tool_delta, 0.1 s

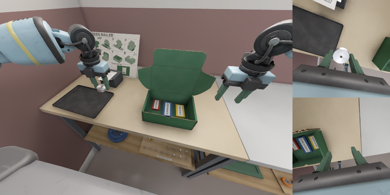R 322 274 270, 1 100 0, 98 -1 -21, 62. L -216 298 375, 0 100 0, 98 0 -20, 49. Base. Head 12 45. Camera 435, 0 71 71, 100 0 0

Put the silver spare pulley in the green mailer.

R500500500 L466558499499499500490 B500500500
